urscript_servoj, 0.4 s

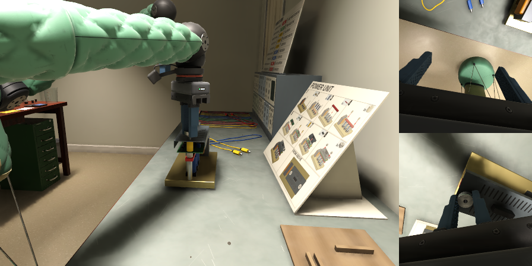R joints 103 33 -92 97 -79 94 -149, 793 -73 954, 1 0 -100, -55 83 0, 24. L joints 132 56 -111 110 116 -96 51, 672 310 1091, 0 1 -100, 0 -100 -1, 110. Torso joints 473. Camera 841 -711 1107, -4 97 -24, 100 4 1
servoj([1.7946, 0.5774, -1.5979, 1.6956, -1.3864, 1.6355, -2.6071]) # right
rq_move(199) # right
servoj([2.3102, 0.9757, -1.9405, 1.9229, 2.0185, -1.6818, 0.8939]) # left
rq_move(1) # left
set_torso([0.473])

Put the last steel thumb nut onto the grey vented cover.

servoj([1.8138, 0.5752, -1.6360, 1.6919, -1.3655, 1.6073, -2.1180]) # right
rq_move(205) # right
